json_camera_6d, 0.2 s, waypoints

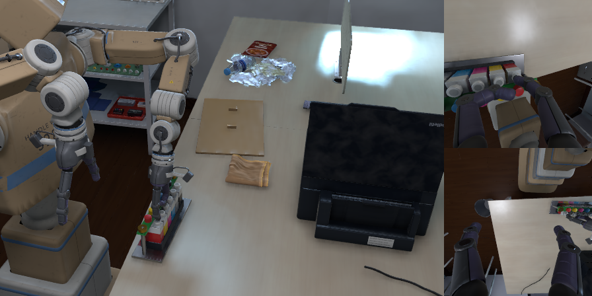R -293 98 1138, -2 84 55, 25 -53 81, 126, tips 0 -74 146, 0 74 147. L -173 183 1499, -10 97 23, -22 20 -95, 0, tips 0 1 146, 0 -12 109. Base. Camera 1094, 2 -84 -55
{"right": {"position": [-0.293, 0.098, 1.138], "rotation": [-0.968, -0.157, 0.198, 0.251, -0.526, 0.813], "gripper": 0.126, "thumb": [0.000, -0.074, 0.146], "index": [0.000, 0.074, 0.147]}, "left": {"position": [-0.173, 0.183, 1.499], "rotation": [0.969, 0.151, -0.195, -0.223, 0.204, -0.953], "gripper": 0.000, "thumb": [0.000, 0.001, 0.146], "index": [0.000, -0.012, 0.109]}, "base": [0.000, 0.000, 0.000]}

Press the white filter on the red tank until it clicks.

{"right": {"position": [-0.293, 0.097, 1.138], "rotation": [-0.968, -0.156, 0.198, 0.251, -0.525, 0.813], "gripper": 0.126, "thumb": [0.000, -0.074, 0.146], "index": [0.000, 0.074, 0.147]}, "left": {"position": [-0.172, 0.174, 1.499], "rotation": [0.970, 0.150, -0.194, -0.222, 0.208, -0.953], "gripper": 0.000, "thumb": [0.000, 0.001, 0.147], "index": [0.000, -0.012, 0.109]}, "base": [0.000, 0.000, 0.000]}
